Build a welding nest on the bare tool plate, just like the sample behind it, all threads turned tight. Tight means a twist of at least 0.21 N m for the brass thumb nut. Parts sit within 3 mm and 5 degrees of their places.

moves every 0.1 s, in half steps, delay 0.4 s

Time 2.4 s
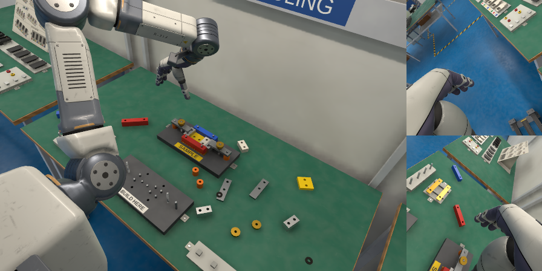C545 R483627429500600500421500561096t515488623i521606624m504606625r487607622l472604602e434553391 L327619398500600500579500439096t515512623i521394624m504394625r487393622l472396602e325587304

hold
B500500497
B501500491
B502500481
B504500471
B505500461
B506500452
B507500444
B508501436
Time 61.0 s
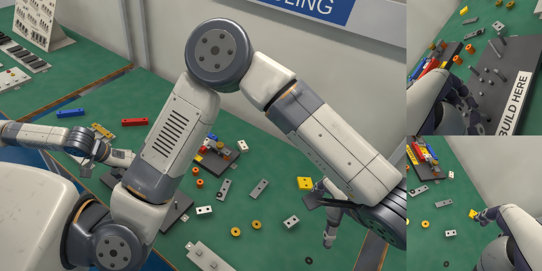C545 R569627322500600500513500599096t515488623i523606624m506606625r490540566l479539560e511553346 L449693389510599495402508480000t518464606i519445608m507456563r490457556l478458551e338648394

hold
hold
hold
L495504496
L492508491
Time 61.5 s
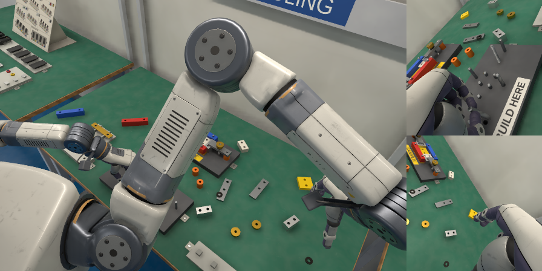C545 R569627322500600500513500599096t515488623i523606624m506606625r490540566l479539560e511553346 L450692388513598487403510479000t518464606i519445608m507456563r490457556l478458551e337648394

L493508493497500499500
hold
L500502500
L501504502
L501506502
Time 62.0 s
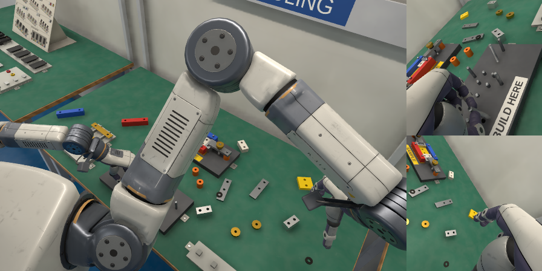C545 R569627322500600500513500599096t515488623i523606624m506606625r490540566l479539560e511553346 L449693387513598487403510479000t518464606i519445608m507456563r490457556l478458551e336649393

L502508503
L501508502
L500510500
hold
hold
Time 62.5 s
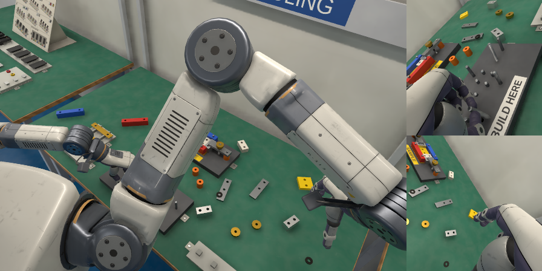C545 R569627322500600500513500599096t515488623i523606624m506606625r490540566l479539560e511553346 L449694387514598486403510479000t518464606i519445608m507456563r490457556l478458551e336649393

hold
L501496497
L501488497
L500486500
hold
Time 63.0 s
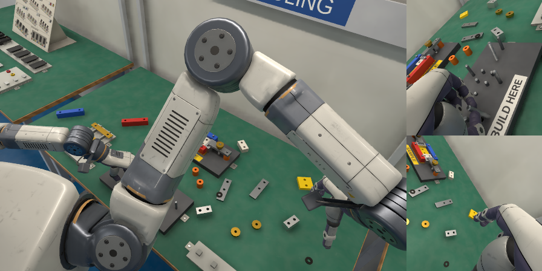C545 R569627322500600500513500599096t515488623i523606624m506606625r490540566l479539560e511553346 L449695388514598486403510479000t518464606i519445607m507456563r490457556l478458551e336650393

L500498500
hold
hold
L500504500522500504500
L501506502542500508500
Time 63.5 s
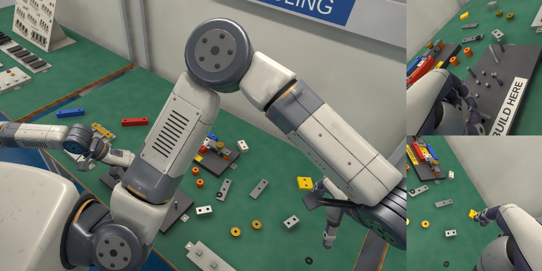C545 R569627322500600500513500599096t515488623i523606624m506606625r490540566l479539560e511553346 L449693387513598486403510479000t518464606i519445608m507456563r490457556l478458551e336649393

L503502501536500507500
L501500502517500503500
L499502503
L501504502
L501506502
L503506501
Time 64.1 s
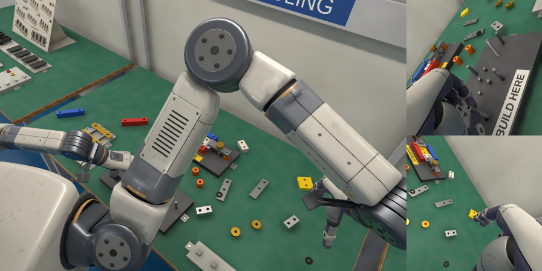C545 R569627322500600500513500599096t515488623i523606624m506606625r490540566l479539560e511553346 L449694388510599505402511481000t518464606i519445608m507456563r490457556l478458551e338650394

L500508500
L500510500
hold
hold
L500494500
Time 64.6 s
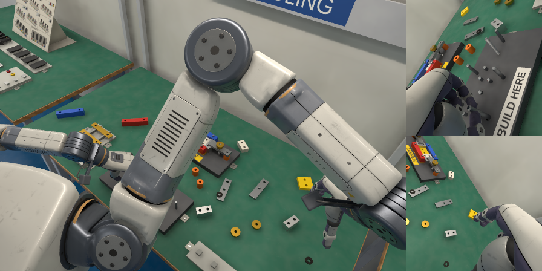C545 R569627322500600500513500599096t515488623i523606624m506606625r490540566l479539560e511553346 L449694389510599506402511481000t518464606i519445608m507456563r490457556l478458551e339650394

L499484498
L500484500
hold
hold
hold
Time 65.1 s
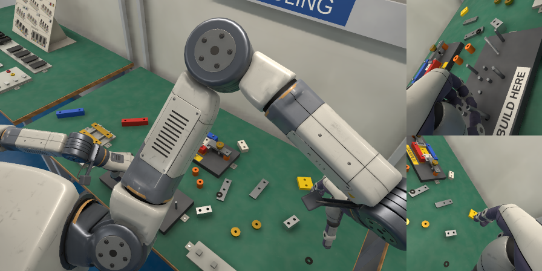C545 R569627322500600500513500599096t515488623i523606624m506606625r490540566l479539560e511553346 L449694389510599506402511481000t518464606i519445608m507456563r490457556l478458551e339650394

L498502504494500499500
L495504506490500500500
hold
hold
L501502502
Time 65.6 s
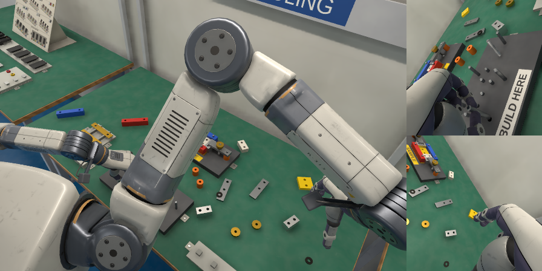C545 R569627322500600500513500599096t515488623i523606624m506606625r490540566l479539560e511553346 L449693389510599505402511481000t518464606i519445608m507456563r490457556l478458551e338649394

L502504503
L502506503
L504508502
L503508501
L499508498
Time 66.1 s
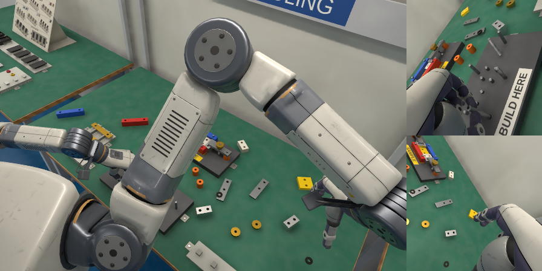C545 R569627322500600500513500599096t515488623i523606624m506606625r490540566l479539560e511553346 L448693390510600502402510481000t518464606i519445608m507456563r490457556l478458551e337649394

hold
hold
hold
hold
hold
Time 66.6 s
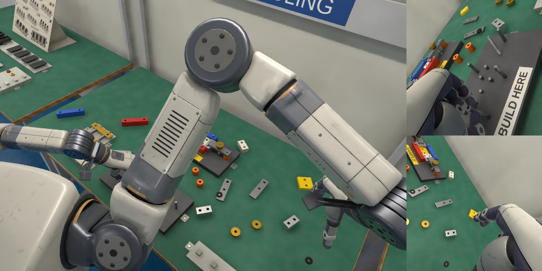C545 R569627322500600500513500599096t515488623i523606624m506606625r490540566l479539560e511553346 L449695390510600502402510481000t518464606i519445608m507456563r490457556l478458551e338650394

L500500500t500497499i500502499
L500498500t500501500i500501500
Lt500502500i500498500
L500496500t500505501i499496499
L500486500499500503500t500510499i499487499m500501503r500501502l500501501
L500474500499500506500t499512499i498483500m500500506r500503503l501502505
L495468493499500506500t499509499i499488500m500501507r500501505l500501504
L489474488498500508500t499505500i499494500m500500506r500501503l501502504e502474511
L482488481498500508500m500500505r500500502l501501504e497480507
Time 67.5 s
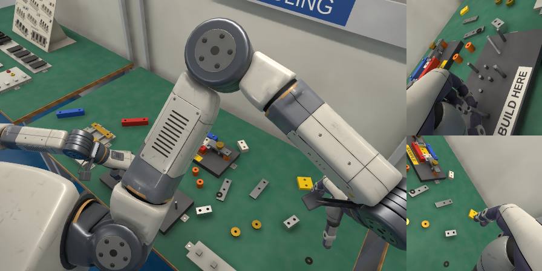C545 R569627322500600500513500599096t515488623i523606624m506606625r490540566l479539560e511553346 L449695390510600502402510481002t518466606i519443608m507456563r490457556l478458551e338649394

L479502480498500508500r500499504l501501504
L483518482497500507500m500500502r500500504
L492526491499500506500r500500502
L497528495r500500502l500500501
L499526498r500501501
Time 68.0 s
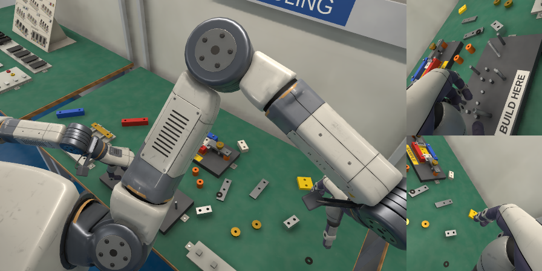C545 R569627322500600500513500599096t515488623i523606624m506606625r490540566l479539560e512553346 L446689387504600501402504481022t517479606i517427607m507456572r490459561l479461557e338644396

L499524498m500500501
L497528499r500501501
L497534499
L496540501m499500502
L496544501
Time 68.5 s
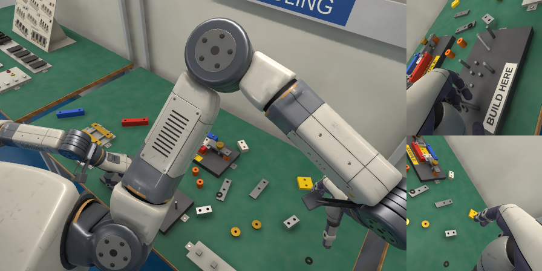C545 R569627322500600500513500599096t515488623i523606624m506606625r490540566l479539560e511553346 L444694385501600500402501481022t517479606i517427607m507457573r490459565l479461559e338647395

L496542501m499500503
L494538499m500499504
hold
Lm500499505
Lm500499506
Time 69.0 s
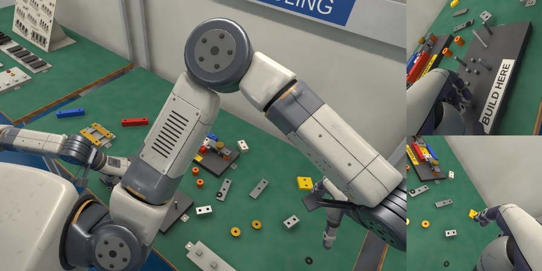C545 R569627322500600500513500599096t515488623i523606624m506606625r490540566l479539560e512553346 L445698385503600502402503481022t517479606i517427607m506457571r490460566l479461560e338650393

hold
L493526500495498506500m500499507
L498506501497500502500
L499486503500500500500m500499507
L501464504500498500500
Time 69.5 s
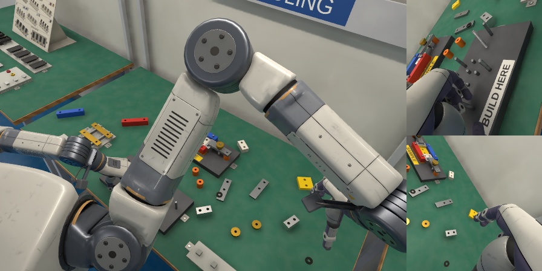C545 R569627322500600500513500599096t515488623i523606624m506606625r490540566l479539560e512553346 L445698385504600503402505481022t517479606i517427607m506457571r490460566l479461560e337650393

L492448520500494500500m500500501
L474448544498488501500m500501497e477454509
L457460575499482503500m500501496
L448478594498476501500
L443492602497474502500m500500498
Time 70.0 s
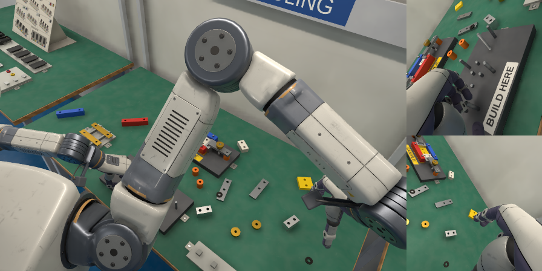C545 R569627323500600500513500599096t515488623i523606624m506606625r490540566l479539560e511553346 L444693386505600503402505480022t517479606i517427607m506456579r490460566l479461560e336648394

L442498603497470502500
L443498602499468503500
L444498599499466503500
L443498602498466501500
L442498603498466501500e481484494
